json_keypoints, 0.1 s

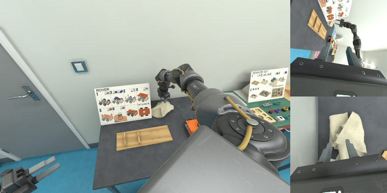R 558 -638 876, 4 -17 -98, -99 13 -7, 41. L 470 130 1056, 9 -98 -17, -1 -17 98, 48. Base. Head -40 42. Camera 114 -54 1563, 57 -48 -67, -64 -77 0
{"right": {"points": [552.4, -617.6, 994.4, 587.9, -641.7, 878.2, 527.3, -633.6, 874.2]}, "left": {"points": [460.3, 248.0, 1076.5, 470.3, 124.4, 1089.3, 470.7, 136.1, 1022.4]}, "base": [0.0, 0.0, 0.000], "head": [-0.699, 0.734]}

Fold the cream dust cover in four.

{"right": {"points": [552.2, -617.2, 990.7, 587.7, -641.4, 874.5, 527.1, -633.3, 870.5]}, "left": {"points": [460.2, 248.1, 1076.5, 470.3, 124.4, 1089.3, 470.6, 136.2, 1022.4]}}
